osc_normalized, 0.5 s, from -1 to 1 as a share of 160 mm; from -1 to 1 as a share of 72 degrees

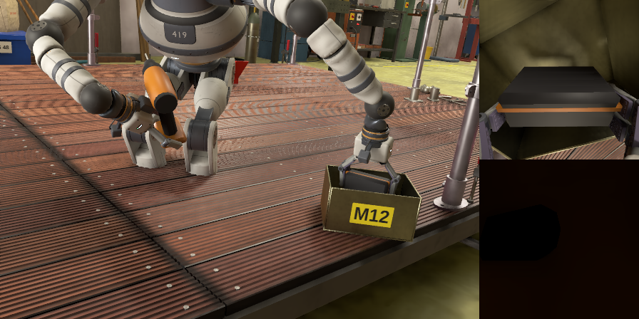R 289 52 191, -75 53 -40, 66 51 -56, 108. L 242 567 84, -20 6 -98, -36 -93 1, 111. Camera 1411 398 502, -94 -14 -31, -17 98 9

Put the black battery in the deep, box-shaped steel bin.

[0.000, 0.000, 0.000, 0.000, 0.000, 0.000, -0.54, 0.003, -0.004, -0.235, 0.000, 0.000, 0.000, -0.70]
